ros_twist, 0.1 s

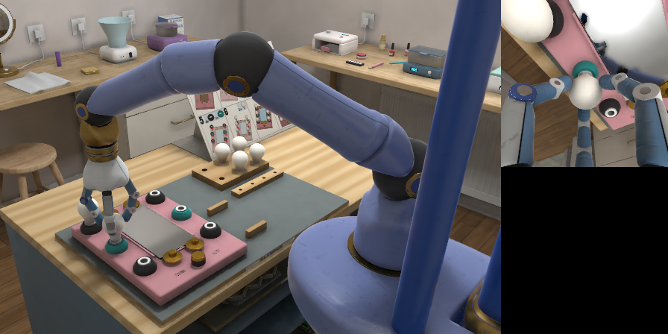R 504 304 107, 0 -1 -100, -89 -46 0, 41, tips 0 -27 147, 25 15 146, -26 14 146. Base. Camera -315 753 696, 61 -64 -46, -72 -69 1

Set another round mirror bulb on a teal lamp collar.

twist: {linear: {x: -0.007, y: -0.003, z: 0.002}, angular: {x: -0.02, y: -0.02, z: 0.82}}
gripper: {position: 0.045}
thumb: {thumb_x: 0.000, thumb_y: 0.000, thumb_z: 0.000}
index: {index_x: 0.000, index_y: 0.000, index_z: 0.000}
middle: {middle_x: -0.022, middle_y: 0.003, middle_z: 0.001}
cmd_vel: {linear: {x: 0.000, y: 0.000}, angular: {z: 0.00}}
